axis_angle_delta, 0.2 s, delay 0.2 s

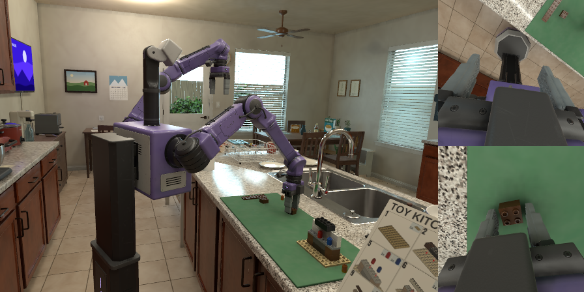R 547 -336 31, 0 0 -100, -100 -1 0, 44. L 481 95 526, 0 0 -100, 0 -100 0, 94. Base. Camera -520 -1046 523, 65 74 -18, 75 -66 3

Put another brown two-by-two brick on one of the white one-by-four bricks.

right position: 0.0 0.0 0.0; gripper: 0.4
left position: 0.0 0.0 0.0
